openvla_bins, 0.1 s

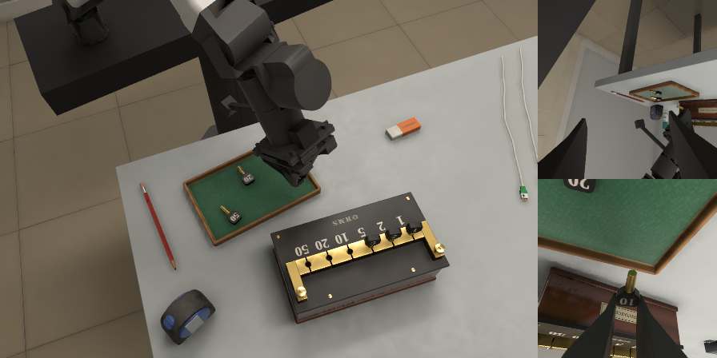R 43 -4 675, 42 75 50, 73 -61 30, 19. L 58 -396 796, -41 89 21, 90 43 -4, 75. Camera 648, -5 -50 -87

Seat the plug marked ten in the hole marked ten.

132 129 113 116 137 122 30 128 128 128 128 128 128 255
